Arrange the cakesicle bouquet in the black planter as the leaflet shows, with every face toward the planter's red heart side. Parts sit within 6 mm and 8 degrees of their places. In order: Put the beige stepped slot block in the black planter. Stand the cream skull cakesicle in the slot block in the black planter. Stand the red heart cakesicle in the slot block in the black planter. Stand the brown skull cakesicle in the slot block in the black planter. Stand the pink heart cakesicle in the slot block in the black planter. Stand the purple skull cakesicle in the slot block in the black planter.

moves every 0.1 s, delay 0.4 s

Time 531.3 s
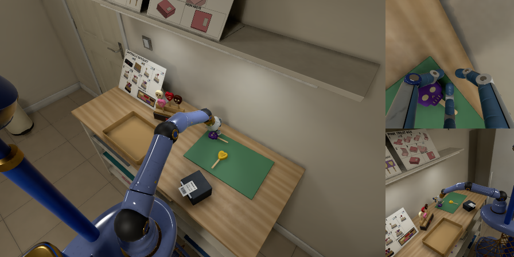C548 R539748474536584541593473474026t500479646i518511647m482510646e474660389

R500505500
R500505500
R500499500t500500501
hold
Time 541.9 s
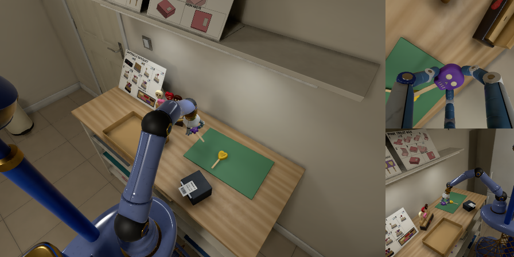C548 R498721456508592538544463582050t500469646i529517647m471517646e468621364

R482492518513505502500
R483493518513505502500
R485495518513505502500
R487496518513505502500
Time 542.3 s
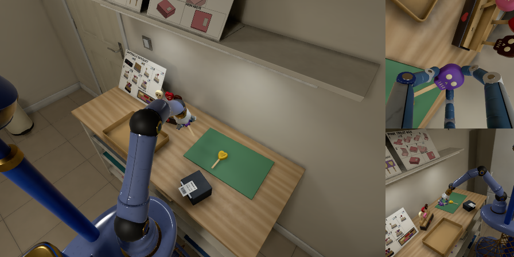C548 R488714463511583554552449568050t500469646i529517646m471517646e462618362

R489497518513506503500
R490498517513506503500
R490498516513505503500
R490498515514505503500
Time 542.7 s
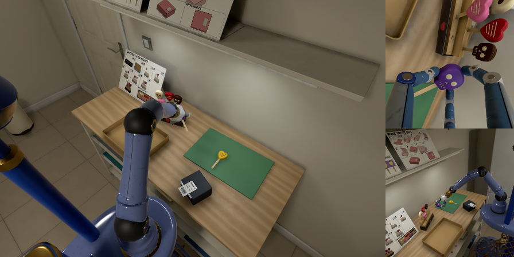C548 R481712472513572568558439553050t500469646i529517646m471517646e458619364

R491498515514505503500
R492499514513505503500
R493499513513505504500
R494499512513505504500
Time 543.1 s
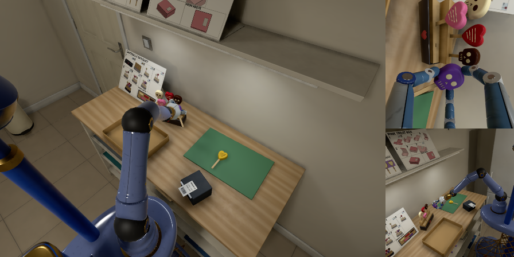C548 R477710479517558579565433536050t500469646i529517646m471517646e456622368

R494500512513505504500
R494499512513506504500
R494499511513506504500
R494500510513505504500
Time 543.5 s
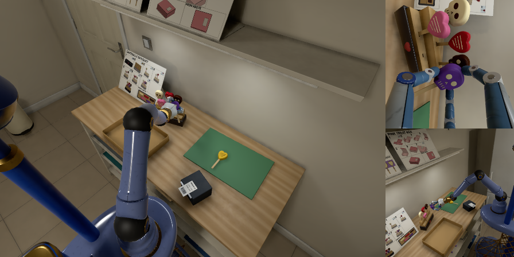C548 R473709486521543588571431517050t500469646i529517646m471517646e456626373

R495501510513505504500
R496500509513506504500
R495500508512506504500
R495501508512505504500
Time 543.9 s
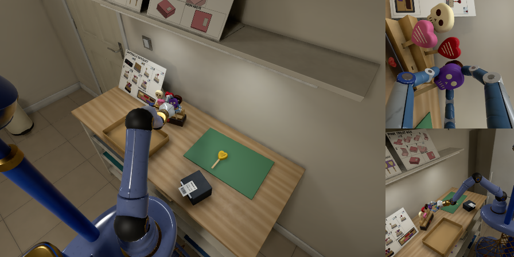C548 R471709491526527593575434498050t500469646i529517646m471517646e455633378

R496502507512505504500
R497503506511505504500
R498505504507504503500
R499507502504502501500
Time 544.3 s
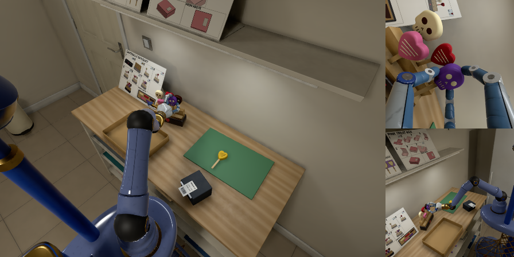C548 R469708495533512594578441480050t500469646i529517646m471517646e453640384

R499505500
R499501500501500500500
R500500500
hold
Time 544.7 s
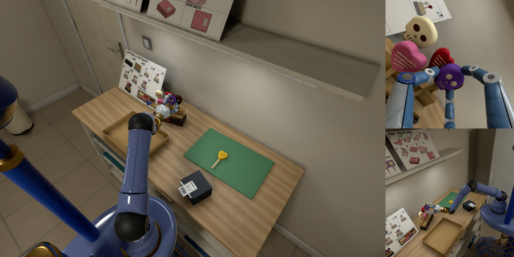C548 R468710498538501592580449468050t500469646i529517646m471517646e451647388

hold
hold
hold
R500501499500499499500
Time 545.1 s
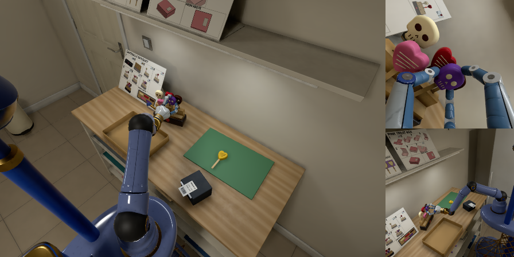C548 R468711498539500592580449467050t500469646i529517646m471517646e451648388

R500502499
R500503500501499499500
R500504500
R500505500
R500505500
R500505500
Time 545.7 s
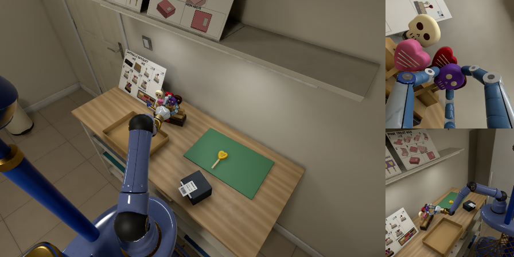C548 R468712498538499593579449467050t500469646i529517646m471517646e451649388

R500505500
R500505500
R500505500i487491495m513491496
R500505500
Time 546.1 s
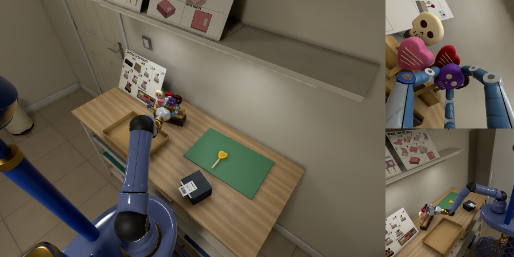C548 R468714498537499593579448467050t500469646i529517646m471517646e451651389

R500505500
R500505500
R500505500
R501505499
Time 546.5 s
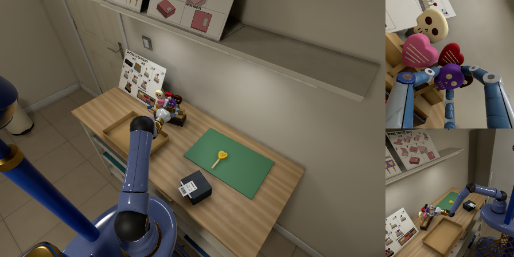C548 R468716498537499593579449467050t500469646i529516646m471517646e451653390

R501505500
R500505500
R500505500
R500505500
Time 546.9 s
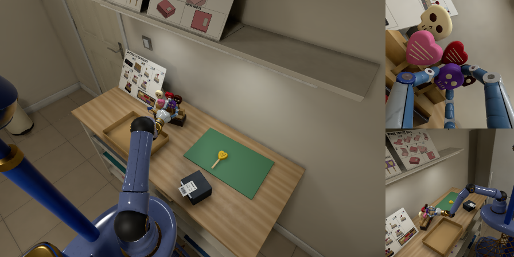C548 R468719498537499593579449467050t500468646i529516646m471516646e451654391

R500505500
R500505500
R501506500
R500500500
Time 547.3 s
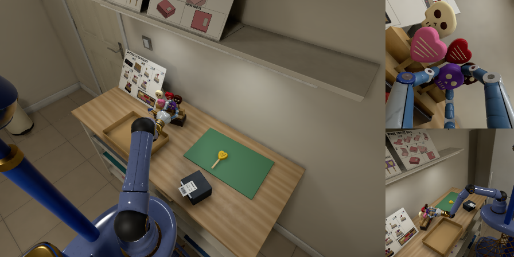C548 R468721498537499593579448467050t500468646i529516646m471516646e452656391

R500498500
R500499500i484491495m510491496
hold
hold
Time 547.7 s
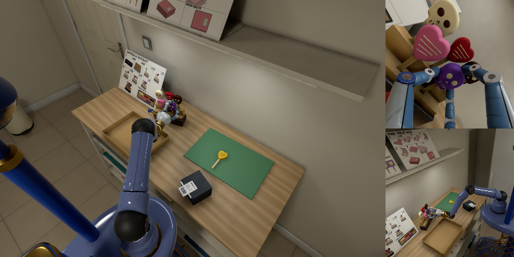C548 R468722498537498593579449467050t500469646i531517647m472517646e451657392

hold
Rt500507498i489494497m508494497
Rt500502499i497498499m502498499
Rt500499500i501500500m499500500
Rt500499500i501501500m499501500
Rt500498500i501501500m499501500
Rt500498500i502501500m498501500
Rt500495500i504502500m496502500
Rt500495500i503502500
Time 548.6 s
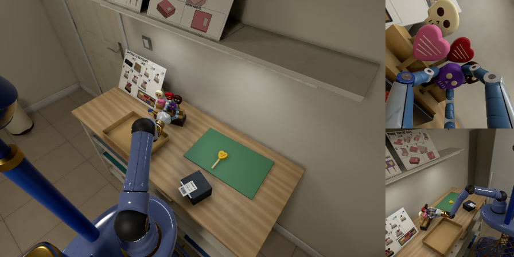C548 R468722498537499593579448467055t500466646i532518647m470518646e451657392

Ri501501500
Ri500501500
R500499498
R497500492t500499500
R494499483
R490498474
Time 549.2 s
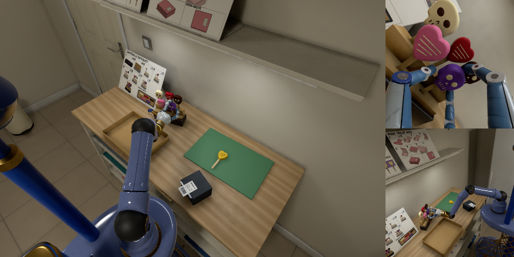C548 R468722498537499593579448467063t500461646i535519647m466520646e451657392

R488494468
R487486467
R488480470
R492480478
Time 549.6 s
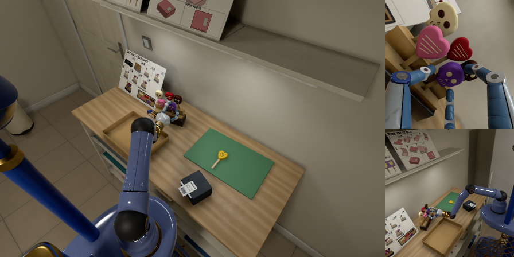C548 R466721493537499593579448468063t500460646i535520647m466520646e451653390

R495484486
R497491494
R499497498
hold
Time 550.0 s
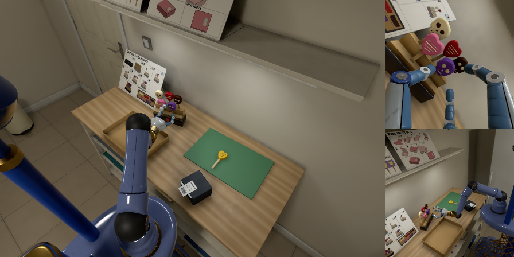C548 R460715479537499593580449468064t500460646i535520647m466520646e449642385

hold
hold
hold
hold
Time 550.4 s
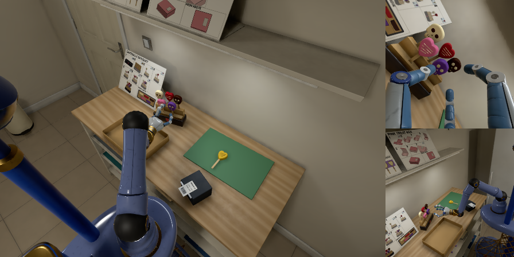C548 R460712477537499593579449468064t500460646i535520647m466520646e449640384

hold
hold
hold
hold
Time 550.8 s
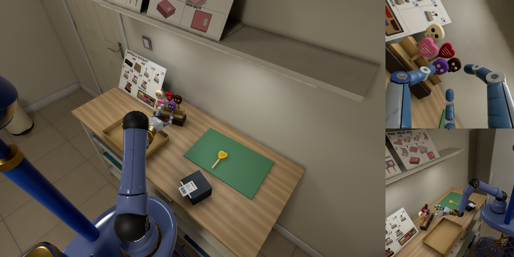C548 R460712477537499593579449467064t500460646i535520647m466520646e448640384

hold
hold
hold
hold
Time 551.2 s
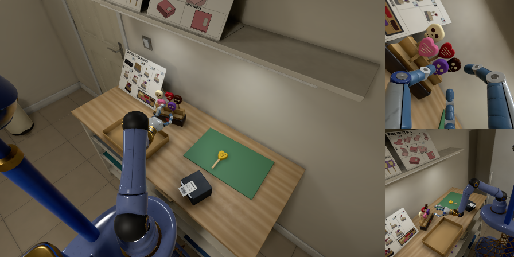C548 R460712477537499593579449467064t500460646i535520647m466520646e448640384

done
